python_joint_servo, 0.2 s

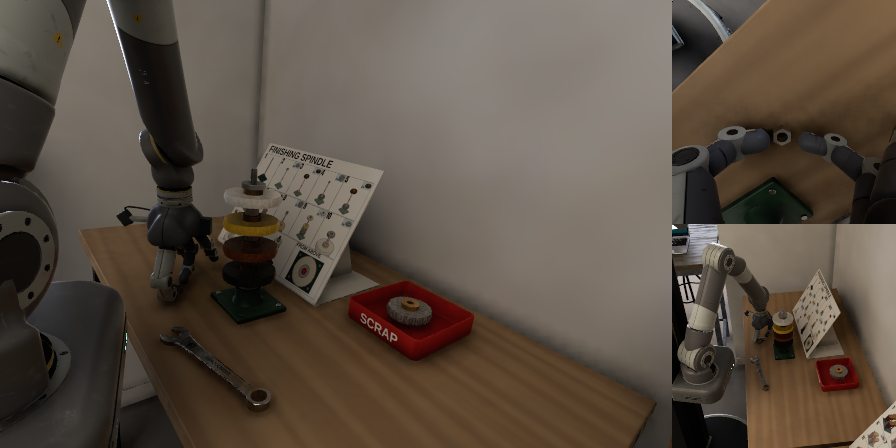R joints -62 24 5 123 -14 34 -2, 237 421 8, 3 6 -100, 42 90 7, 29, tips 0 -27 158, 30 124 158, 0 25 160, -30 125 157. Torso joints 630. Camera 199 -324 374, 42 86 -28, 91 -41 11
arm.servo_j([-1.090, 0.418, 0.095, 2.154, -0.236, 0.587, -0.033])
arm.gripper.move(0.029)
arm.move_thumb(0.000, -0.027, 0.158)
arm.move_index(0.030, 0.124, 0.158)
arm.move_middle(0.000, 0.025, 0.160)
arm.move_ring(-0.030, 0.125, 0.157)
torso.move(0.630)

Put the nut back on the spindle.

arm.gripper.move(0.021)
arm.move_thumb(0.000, -0.023, 0.158)
arm.move_index(0.030, 0.125, 0.157)
arm.move_middle(0.000, 0.020, 0.160)
arm.move_ring(-0.030, 0.124, 0.156)
